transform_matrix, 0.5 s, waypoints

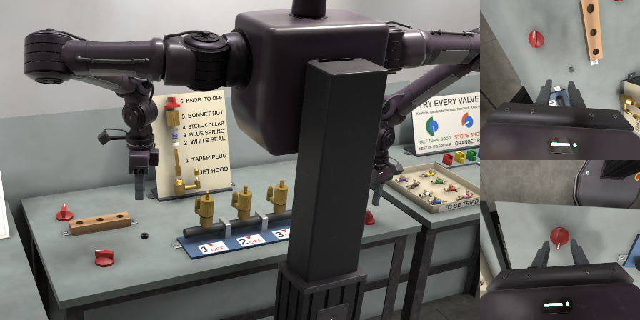R 209 -370 58, 0 0 -100, -15 99 0, 42. L 300 283 156, 0 0 -100, 93 -38 0, 32. Base. Camera -1121 742 896, 82 -42 -40, -43 -90 6
right matrix: -0.989 -0.145 0.000 0.209 -0.145 0.989 -0.002 -0.370 0.001 -0.002 -1.000 0.058; gripper: 0.042
left matrix: 0.377 0.926 -0.001 0.300 0.926 -0.377 -0.001 0.283 -0.001 0.000 -1.000 0.156; gripper: 0.032
base: 0.000 0.000 0.000

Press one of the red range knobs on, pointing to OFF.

right matrix: -0.986 0.165 0.003 0.210 0.165 0.986 0.000 -0.370 -0.003 0.000 -1.000 0.029; gripper: 0.032
left matrix: 0.377 0.926 -0.001 0.301 0.926 -0.377 -0.001 0.283 -0.002 -0.001 -1.000 0.156
base: -0.001 -0.001 0.000
